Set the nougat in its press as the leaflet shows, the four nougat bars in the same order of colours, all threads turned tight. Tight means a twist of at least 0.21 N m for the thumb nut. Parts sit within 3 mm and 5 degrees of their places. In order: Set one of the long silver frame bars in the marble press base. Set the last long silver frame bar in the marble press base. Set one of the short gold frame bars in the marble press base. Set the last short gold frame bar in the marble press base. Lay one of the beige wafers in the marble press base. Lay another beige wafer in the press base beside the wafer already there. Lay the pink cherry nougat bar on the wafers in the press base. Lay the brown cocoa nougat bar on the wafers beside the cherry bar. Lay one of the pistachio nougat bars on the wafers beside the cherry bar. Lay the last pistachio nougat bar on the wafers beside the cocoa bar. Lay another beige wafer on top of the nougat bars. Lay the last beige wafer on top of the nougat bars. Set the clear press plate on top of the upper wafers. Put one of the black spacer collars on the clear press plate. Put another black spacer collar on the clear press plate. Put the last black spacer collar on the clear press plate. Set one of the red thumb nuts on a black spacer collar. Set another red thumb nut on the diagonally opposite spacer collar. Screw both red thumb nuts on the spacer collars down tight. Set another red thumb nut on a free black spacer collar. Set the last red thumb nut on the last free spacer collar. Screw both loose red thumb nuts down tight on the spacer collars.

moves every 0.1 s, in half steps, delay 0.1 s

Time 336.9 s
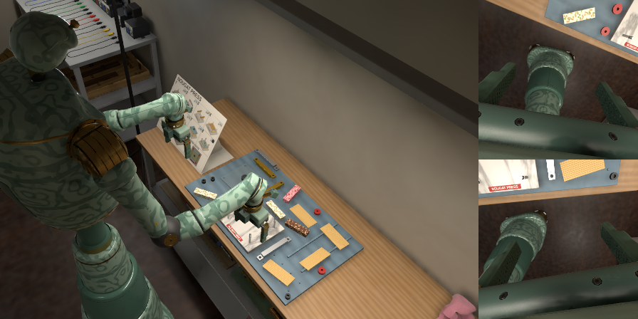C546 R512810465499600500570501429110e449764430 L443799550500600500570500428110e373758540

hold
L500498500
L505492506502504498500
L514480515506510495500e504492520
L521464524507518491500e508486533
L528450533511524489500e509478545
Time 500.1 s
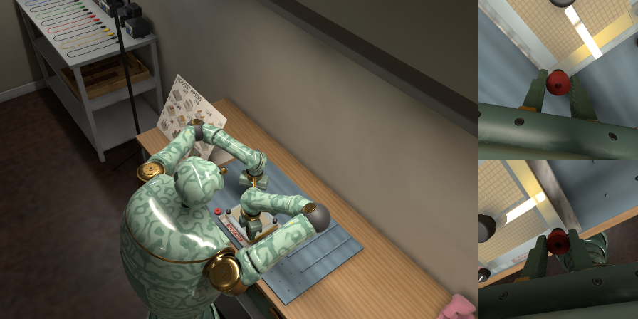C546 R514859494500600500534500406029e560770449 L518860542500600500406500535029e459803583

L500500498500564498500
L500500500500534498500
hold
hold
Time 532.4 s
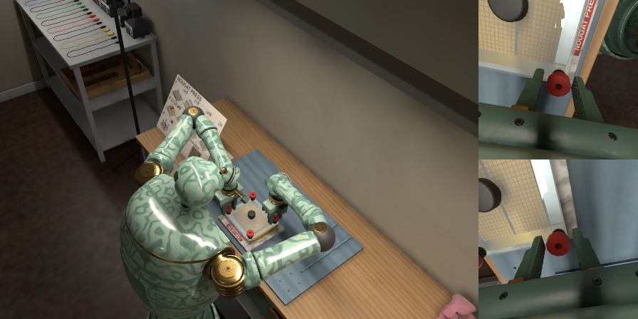C546 R539859513500600500573500568039e567793447 L493860523500600500426500433039e456784582

R500500500500380500500 L500498498500378500500
R500500500500378500500 L500498500500378500500
R500498500500378500500 L500498500500378500500
R498500498500378500500 L498500498500378500500
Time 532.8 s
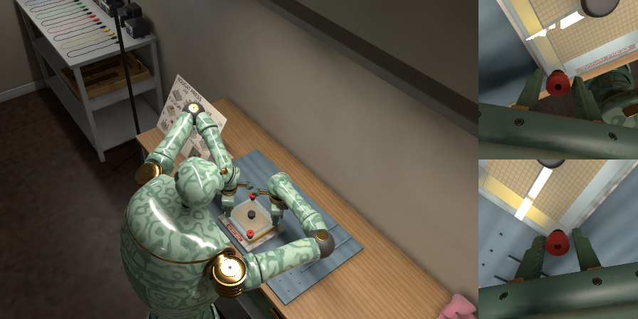C546 R540859513499600500494500600039e568802446 L493860523500600500505500400039e457778580

R498500498500382498500 L500500500500382500500
R498500500502402498500 L500498500498404500500
R498500500500432500479 L498498500498432500479
R500498500500488500500 L498498498500486500500
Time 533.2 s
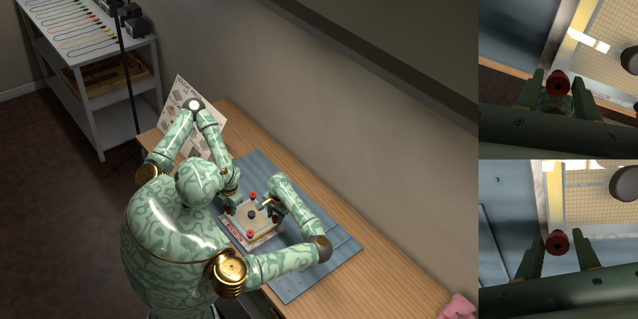C546 R539859513500600500422500563039e568809446 L493860523500600500577500436039e458770577

R500498500500538500500 L500498498500538500500
R496498500502582500500 L500498498500582500500
R496498500502610502500 L500498498500610500500e498540518
R496498500500622502500 L500498500500622500500
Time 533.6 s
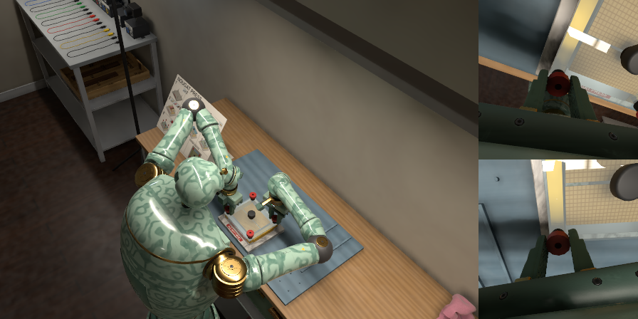C546 R540859513500600500427500569029e568807446 L493860523500600500572500430028e458771577

R496498500500626502500 L500498500500626498500
R496498500500624500500 L500498500500624498500
R496498500500624500500 L498498500500624500500
R496498500502624500500 L498498500500622500500
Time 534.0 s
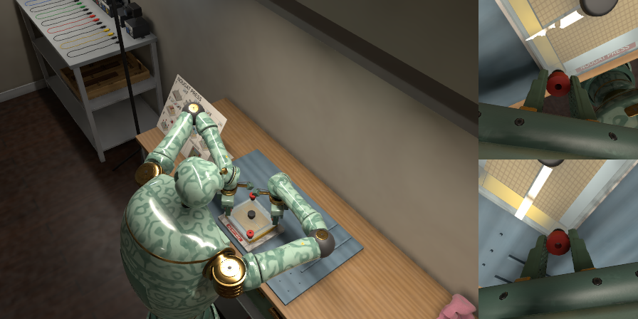C546 R540859512500600500517500599029e568798446 L493860523500600500482500402028e457780581

R498498500502624500500 L498498500500622500500
R498498500502624500500 L498498500500622500500
R498498500502622500500 L498498500500622498500
R498498500502622500500 L498498500500622498500
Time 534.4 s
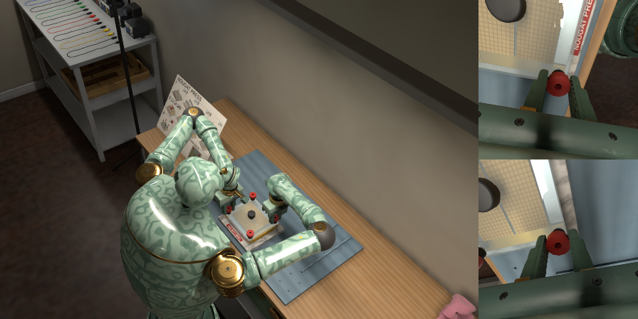C546 R540859512500600500587500549029e567790447 L493860523499600500412499452028e456787583

R498498500502622500500 L498498500500622500500
R498498500500622500500 L498498500500622500500e497540506
R498498500500618500500 L498498500500618498500
R498498500500598500500 L498498500500598498500
